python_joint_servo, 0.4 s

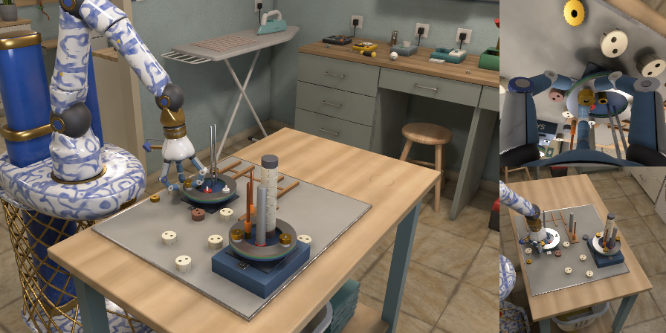R joints -15 8 5 133 -4 32 -58, 385 110 893, 12 1 -99, 15 99 3, 40, tips 0 -26 133, 22 14 132, -27 17 134. Torso joints 486. Base. Camera 1227 -718 1538, -53 72 -45, 80 60 1
arm.servo_j([-0.266, 0.147, 0.084, 2.328, -0.073, 0.553, -1.013])
arm.gripper.move(0.040)
arm.move_thumb(0.000, -0.026, 0.133)
arm.move_index(0.022, 0.014, 0.132)
arm.move_middle(-0.027, 0.017, 0.134)
torso.move(0.486)
base.move(0.000, 0.000, 0.000)

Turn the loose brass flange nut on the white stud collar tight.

arm.servo_j([-0.236, 0.187, 0.071, 2.276, -0.065, 0.570, -1.063])
arm.gripper.move(0.035)
arm.move_middle(-0.022, 0.013, 0.132)
